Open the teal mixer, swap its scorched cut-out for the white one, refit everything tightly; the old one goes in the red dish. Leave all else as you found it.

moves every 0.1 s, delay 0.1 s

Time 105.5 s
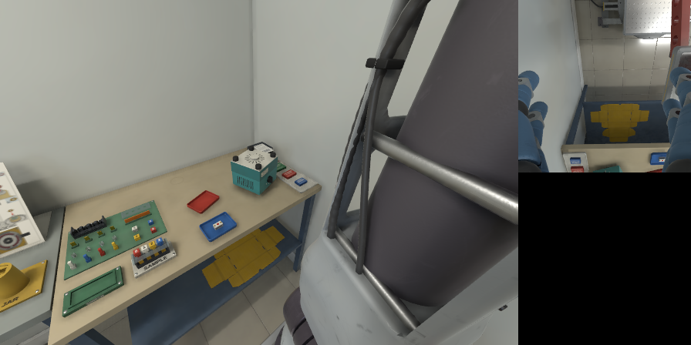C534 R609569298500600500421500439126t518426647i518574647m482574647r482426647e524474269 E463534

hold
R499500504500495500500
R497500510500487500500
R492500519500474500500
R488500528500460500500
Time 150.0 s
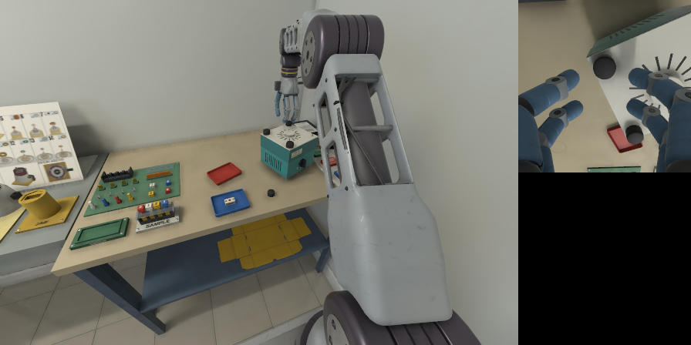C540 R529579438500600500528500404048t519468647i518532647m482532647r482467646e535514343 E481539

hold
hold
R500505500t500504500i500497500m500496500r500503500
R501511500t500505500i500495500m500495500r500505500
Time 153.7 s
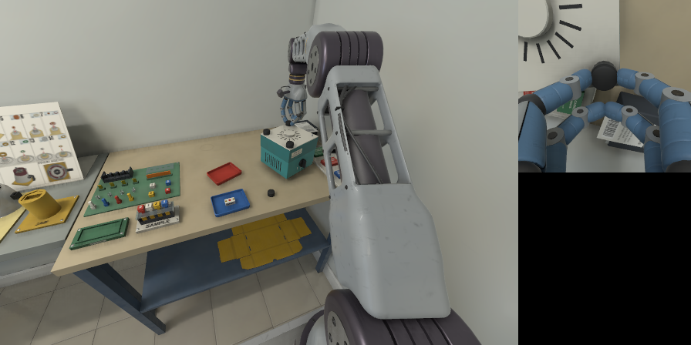C540 R537586442500600500431500573021t519482646i518518646m482505642r482494642e538519347 E481539

R492500504500442500500
R491500502500442500500
R491500500500442500500
R491500498500442500500
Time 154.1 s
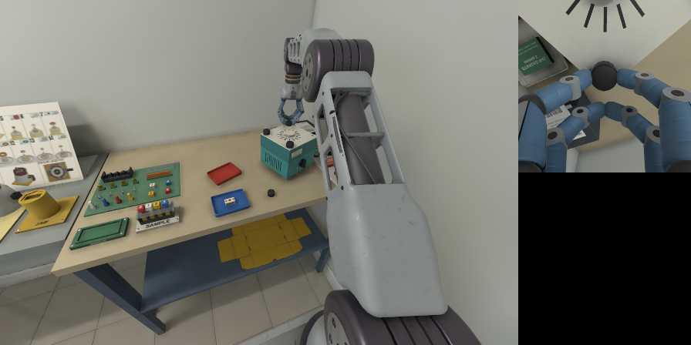C540 R533586444500600500400500495021t519482646i518519646m482505642r482494642e537522349 E481539

R492500496500441500500
R493500495500441500500
R494500493500443500500
R496500493500451500500
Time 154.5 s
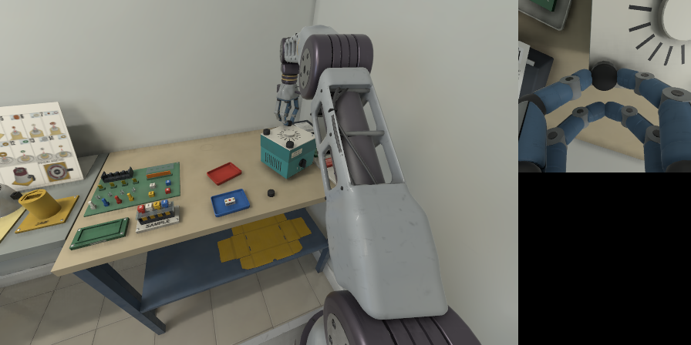C540 R530586442500600500439500421021t519482646i518519646m482505642r482494642e535520348 E481539

R498500494500462500500
R499500497500479500500
R500500499500493500500
hold
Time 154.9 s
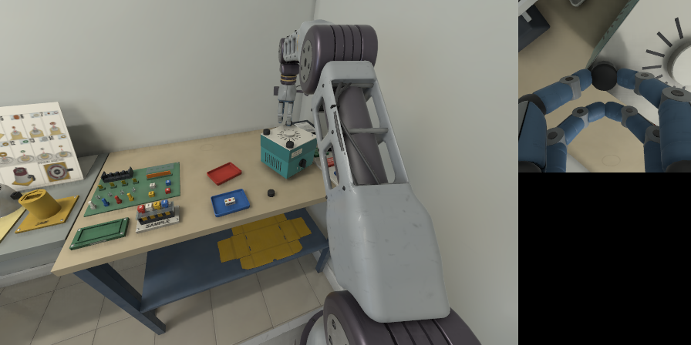C540 R529586440500600500481500402021t519482646i518519646m482505642r482494642e534517346 E481539

hold
R500500500500501500500t500513495i500481493m500491496r500509496
R500500501500504500500t500505499i500493498m500497499r500503499
R501500502500516500500t500499500i500501500m500501500r500499500
R502501504500530500500
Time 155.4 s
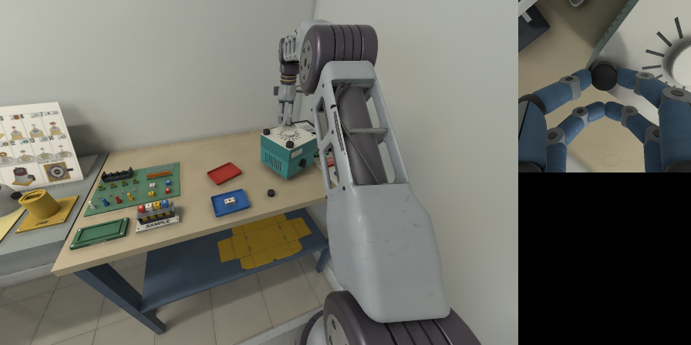C540 R529586440500600500479500402022t519481646i518519646m482506642r482494642e534517346 E481539

R504501506500544500500
R505500507500554500500t500500499i500501500m500501500r500499500
R507500506500558500500t500498500i500503500m500503500r500497500
R508501505500559500500t500495500i500505500m500509502r500491502
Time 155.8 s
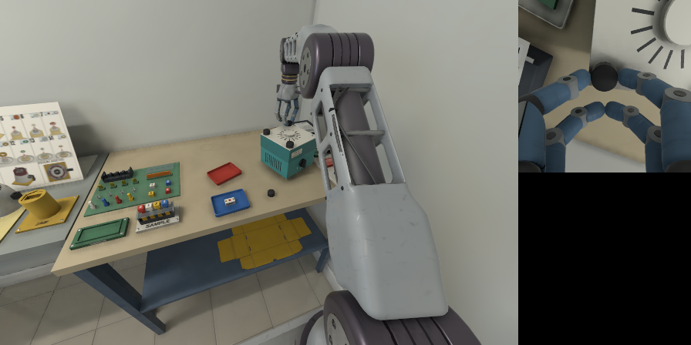C540 R530586443500600500427500432025t519479646i518521646m482507642r482492643e535520348 E481539

R509500503500560500500t500495500m500512503r500488503
R508500501500560500500t500498500i500502500m500512503r500489503
R509500498500559500500t500501500i500499500m500508502r500492502
R509500496500559500500m500505501r500495501
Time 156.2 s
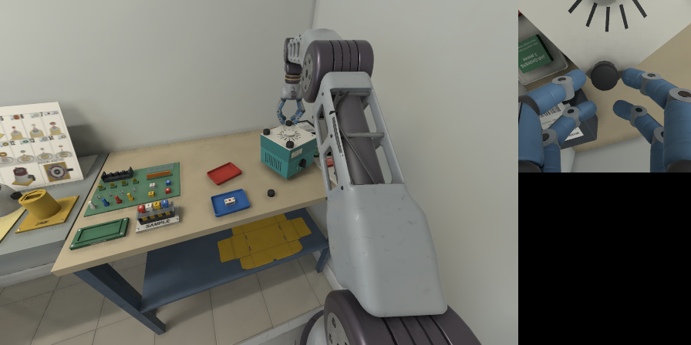C540 R534586444500600500401500513035t519474646i518525646m482518645r482481645e537522349 E481539

R508499495500559500500m500503501
R506500493500559500500
R504500492500559500500
R502500491500560500500
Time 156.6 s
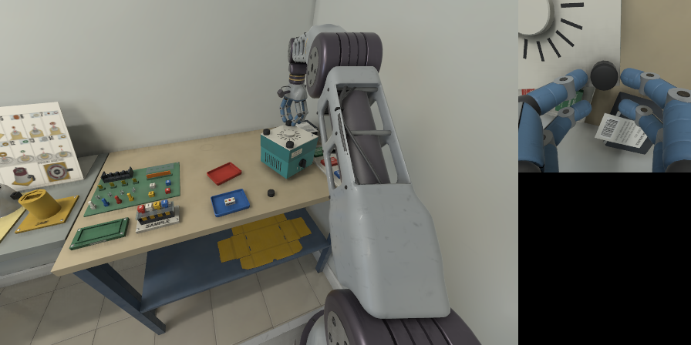C540 R537586442500600500447500585032t519476646i518524646m482523646r482477646e539518347 E481539

R500500491500560500500
R499500491500559500500
R497500491500559500500
R495500492500559500500
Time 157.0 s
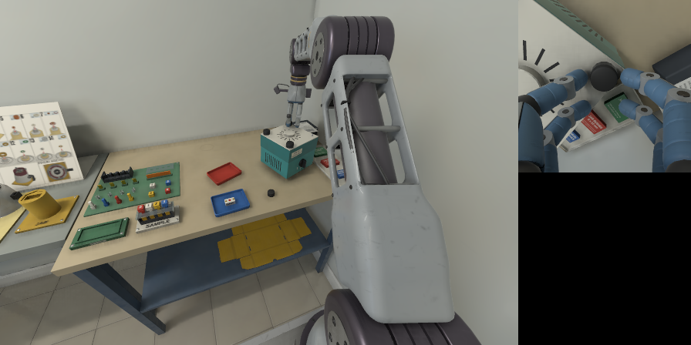C540 R538586438500600500532500595032t519476646i518524646m482523647r482477646e539513343 E481539

R493500494500559500500
R492500495500559500500
R491500497500560500500
R491499499500560500500
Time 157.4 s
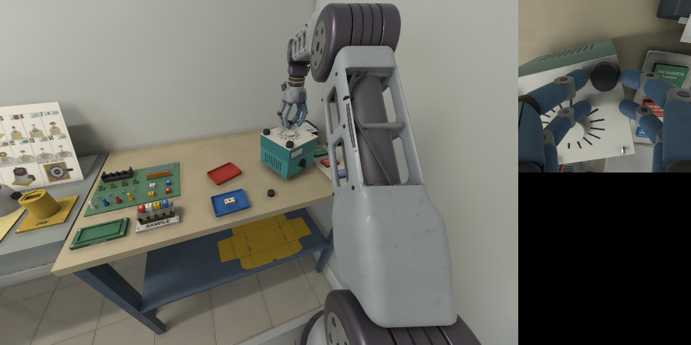C540 R535586435500600500593500536032t519476646i518524646m482523647r482477646e538510341 E481539

R491500501499559500500
R492500503500559500500
R492500505500559500500
R493500506500558500500
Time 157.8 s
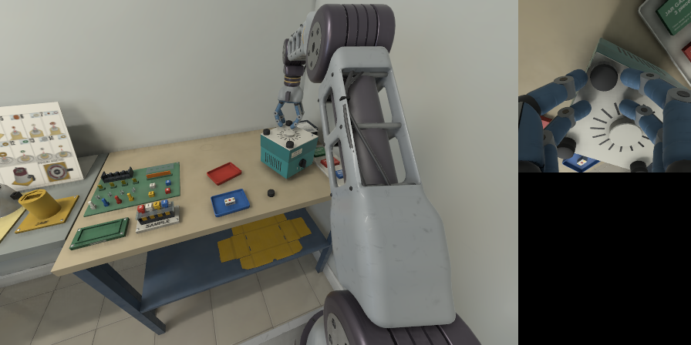C540 R531586435500600500587500451032t519476646i518524646m482523647r482477646e536511341 E481539

R495501507500550500500
R498500505500538500500
R499500503500521500500
R500501501500508500500
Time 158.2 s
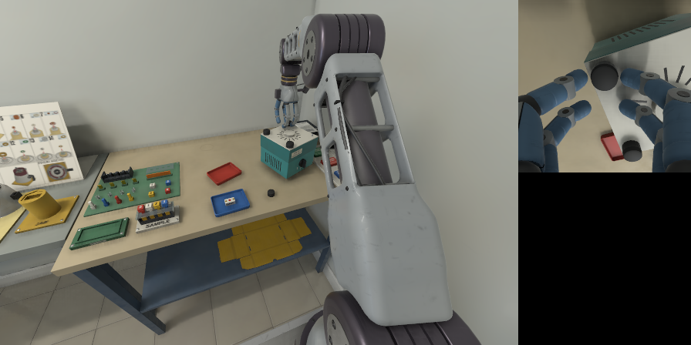C540 R529586438500600500532500405032t519476646i518524646m482523647r482477646e535513343 E481539

R500500500
hold
R500500500500499500500t500501500i500499500m500498500r500501500
R500500500500498500500t500505500i500495500m500495500r500504500
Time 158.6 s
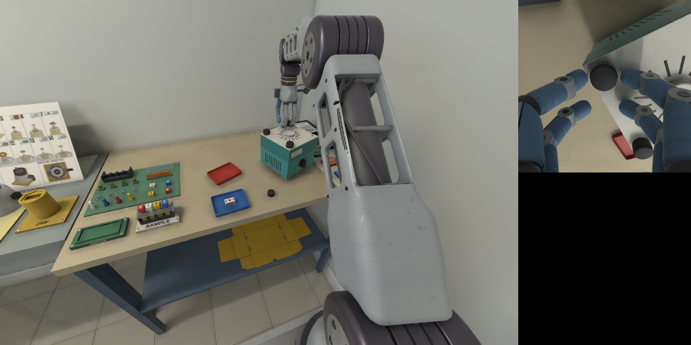C540 R529586438500600500525500403032t519476646i518524646m482523647r482477646e535514343 E481539

R500500500500498500500
R500500500500498500500t500504500i500495500m500495500r500504500
R500500499500495500500t500499500i500501500m500495500r500504500
R501500497500484500500r500504500
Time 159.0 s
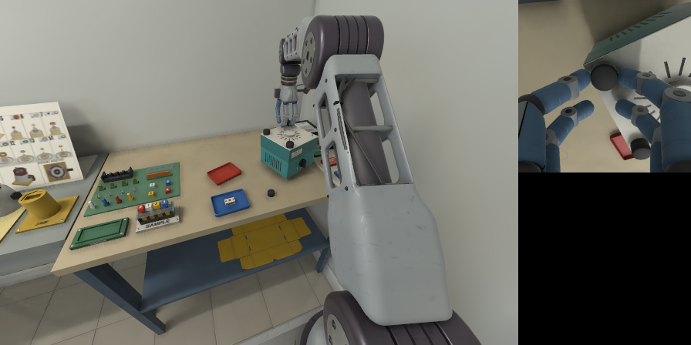C540 R529586438500600500528500404025t519480647i518521647m482519647r482480646e535514343 E481539

R502500495500470500500r500504501
R505500494500456500500t500508498i500490497m500492497r500507498
R506500494500447500500t500514495i500480493m500484493r500515493
R508500495500442500500t500519493i500474489m500478489r500520489
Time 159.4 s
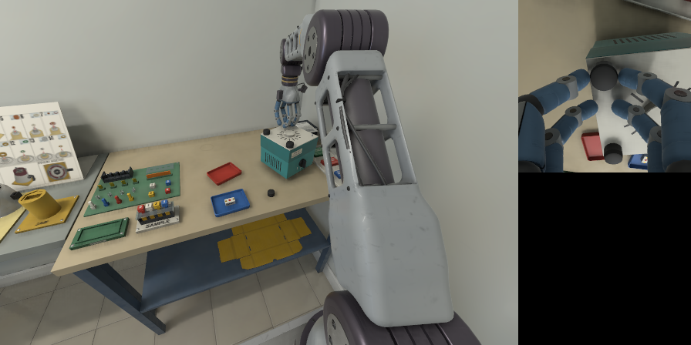C540 R530586436500600500564500424025t519479646i518520646m482514646r482486646e535512342 E481539

R508500496500441500500i500476490m500484492r500515492
R509500498500441500500t500518493i500476490
R509500501500441500500
R509500503500440500500
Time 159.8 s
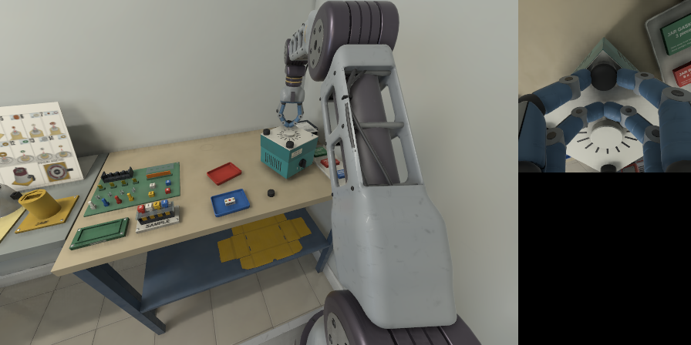C540 R533586435500600500600500499021t519481646i518518646m482504642r482493642e537510340 E481539

R508500504500440500500
R507500506500441500500
R506500507500441500500
R504500508500441500500
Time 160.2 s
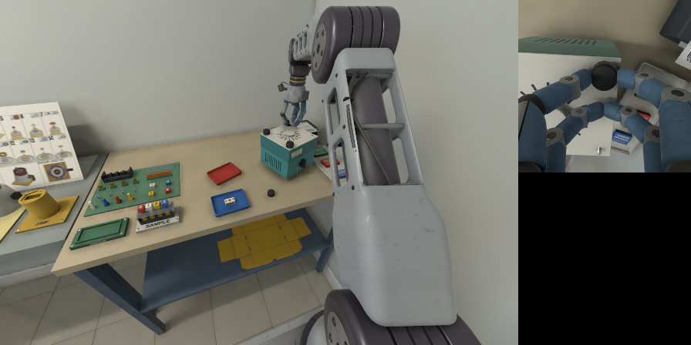C540 R537586436500600500564500577021t519481646i518518646m482504642r482493642e538512342 E481539

R502500509500441500500
R499500509500441500500
R498500509500440500500
R496500508500440500500
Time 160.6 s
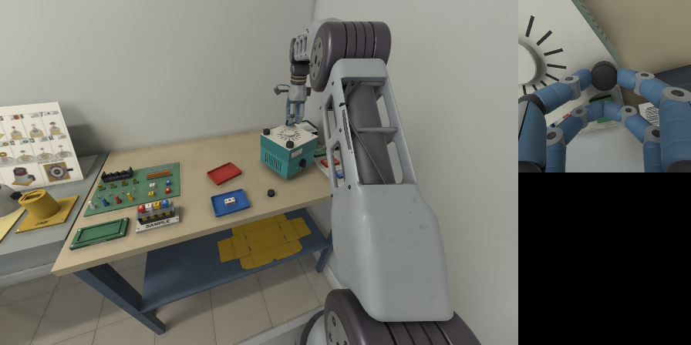C540 R538586440500600500482500598021t519481646i518518646m482504642r482493642e539516345 E481539

R494500507500441500500
R493500506500441500500
R492500504500441500500
R491500502500441500500
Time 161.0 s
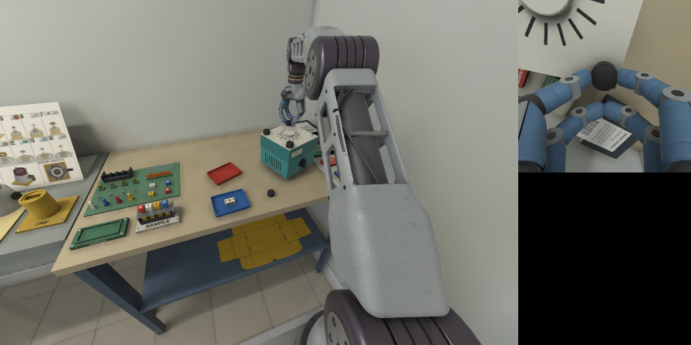C540 R536586443500600500413500549021t519482646i518519646m482504642r482493642e538521349 E481539

R491500500500441500500
R491500498500441500500
R491500496500440500500
R493500494500440500500
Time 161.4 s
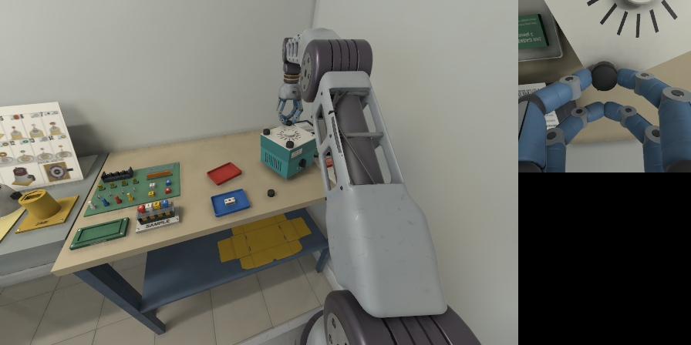C540 R532586443500600500407500464021t519481646i518519646m482504642r482493642e536521349 E481539

R494500493500443501500
R496500493500451501500
R498500494500462500500
R499500497500478500500
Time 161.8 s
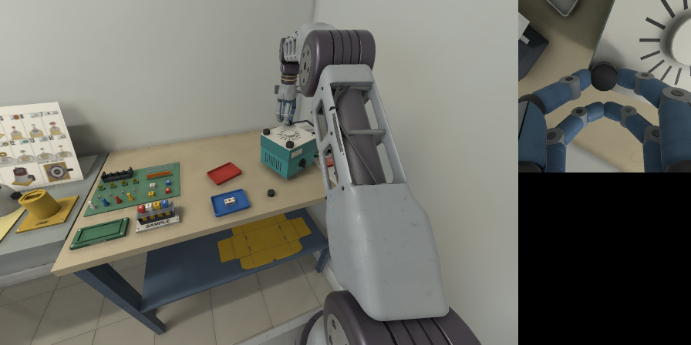C540 R529586441500600500463500407021t519481646i518518646m482504642r482493642e535518346 E481539

hold
hold
hold
R500500500500501500500t500509497i500487495m500494497r500506497
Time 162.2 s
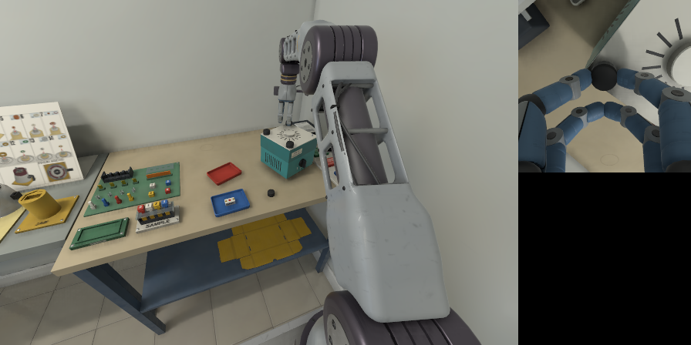C540 R529585440500600500481500402021t519481646i518518646m482504642r482493642e535517346 E481539

R500500500500504500500t500499500i500499500m500499500r500501500
R501500502500516500500i500501500m500501500r500499500
R502500505500530500500
R504501507500544500500t500500499i500501500m500501500r500499500
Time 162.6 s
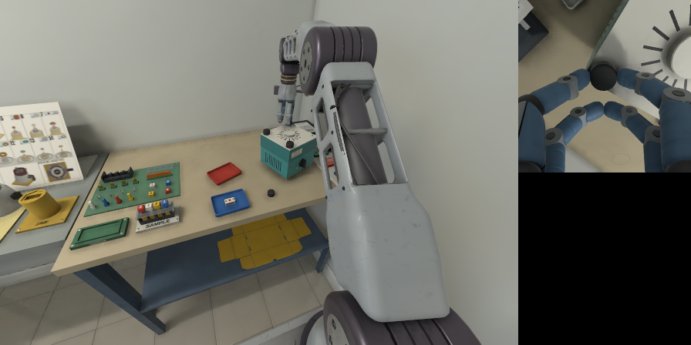C540 R529585441500600500465500406025t519479647i518520646m482506643r482492643e535517346 E481539

R505500507500554500500i500501500
R507500506500558500500t500496500i500504500m500504500r500496500
R508500504500559500500
R509500502500560500500t500498500m500504500r500496500
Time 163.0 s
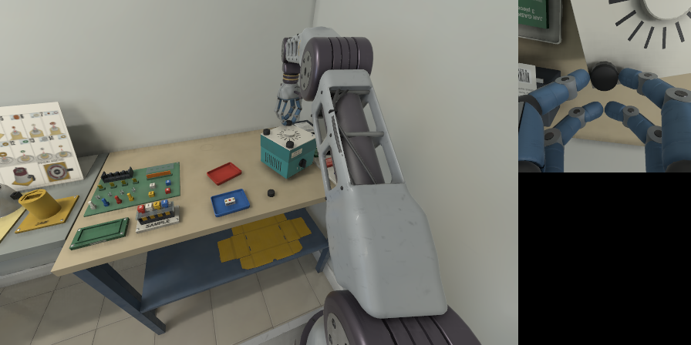C540 R532586443500600500409500459030t519477646i518523647m482508642r482490643e536521348 E481539

R509500501500560500500i500501500m500510502r500492502
R509500499500559500500t500501500i500499500m500511503r500491503
R508500497500559500500i500499500m500511503r500491503
R507500495500559500500m500507502
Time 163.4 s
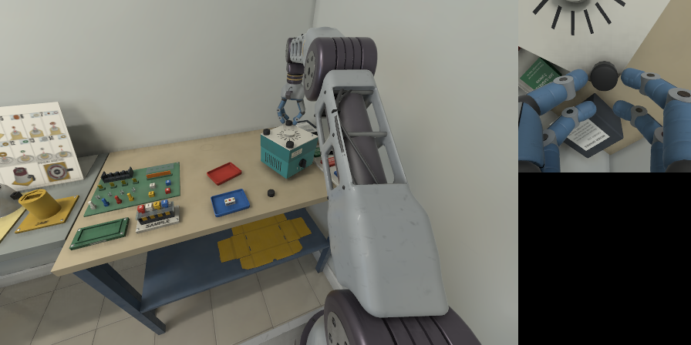C540 R536586443500600500410500544032t519476646i518524647m482518645r482481645e538521348 E481539

R506500493499559500500
R505500492500560500500t500499501m500502501r500498501
R503500491500560500500
R500499490500559500500
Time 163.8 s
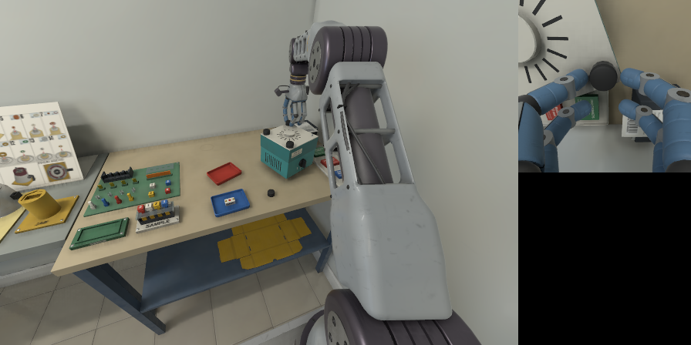C540 R538586440500600500478500597031t519476647i518524646m482523646r482477646e539517346 E481539

R498501491500559500500
R497500491500559500500
R495500492500559500500
R493499493500559500500
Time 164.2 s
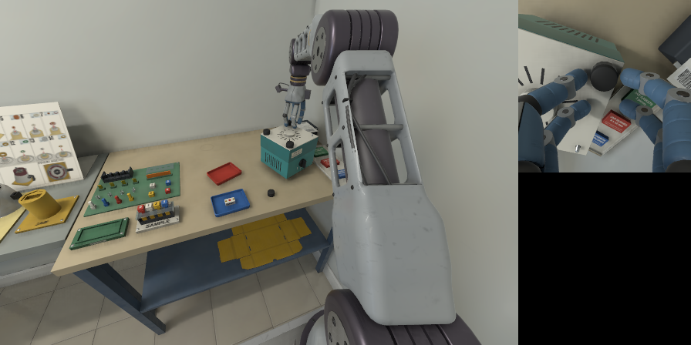C540 R537586437500600500561500580032t519476647i518524646m482524647r482476647e539512342 E481539

R492500495499559500500
R492501497500560500500
R491500499500560500500
R491499501500559500500
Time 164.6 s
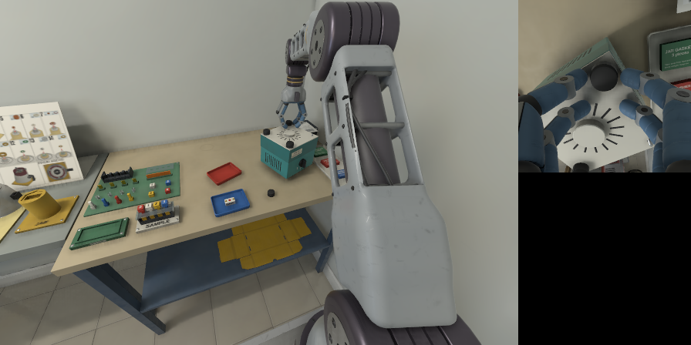C540 R534586435500600500600500504032t519476647i518524646m482524647r482476647e537510341 E481539

R491500504500559500500
R492500505500559500500
R493501506500558500500
R496501506500550500500
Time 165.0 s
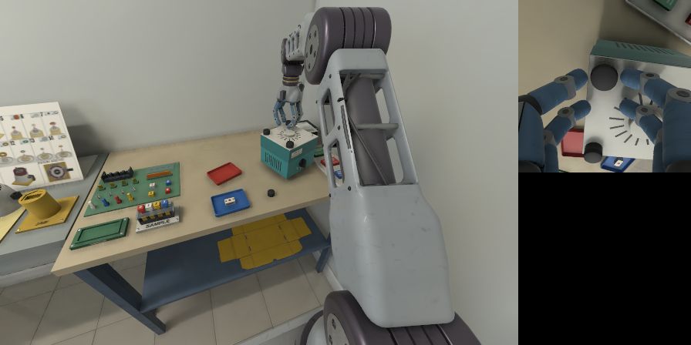C540 R530586436500600500567500426032t519476647i518524646m482524647r482476647e535511342 E481539

R498500505500538500500
R499499503500522500500
hold
hold
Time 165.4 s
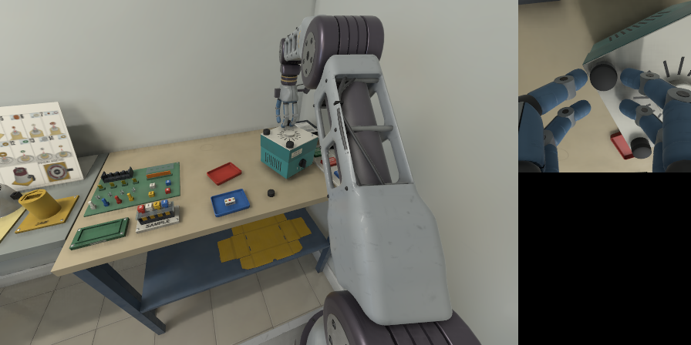C540 R529586438500600500526500403032t519476647i518524646m482524647r482476647e535514343 E481539

hold
R500500500500499500500t500505500i500497500m500496500r500504500
R500500500500498500500t500506500i500495500m500495500r500505500
R500500500500497500500t500506499m500495500r500505500
R500500499500495500500t500501499i500495500m500495500r500505500
